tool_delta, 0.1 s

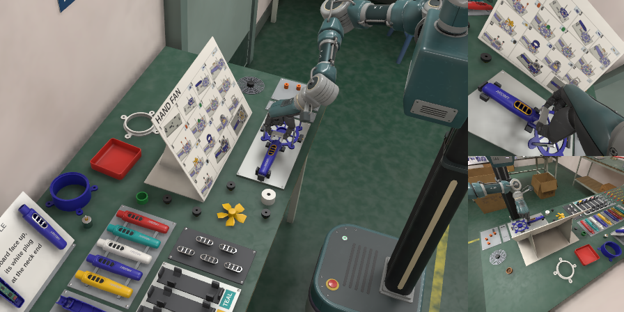R 193 1142 1208, 1 100 0, -94 1 35, 18, tips 15 24 124, 16 69 126, 6 45 63, -10 42 56, -22 41 51. Base. Camera 1963, 4 72 69, 100 -5 0

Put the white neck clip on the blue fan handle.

R500500501500500500485t502517496i502483496m500500500r500500501l500500500 B500500500
